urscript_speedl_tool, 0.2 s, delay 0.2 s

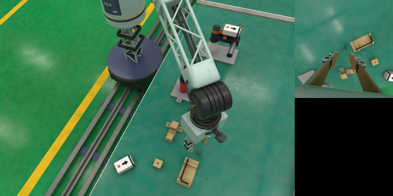R 117 855 313, -1 100 2, -86 1 -52, 50. Camera 922, -8 85 53, 100 9 0

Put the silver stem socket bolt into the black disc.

speedl(in_tool([0.000, 0.001, 0.000, 0.00, 0.00, 0.00]), a=5)
rq_move(182)
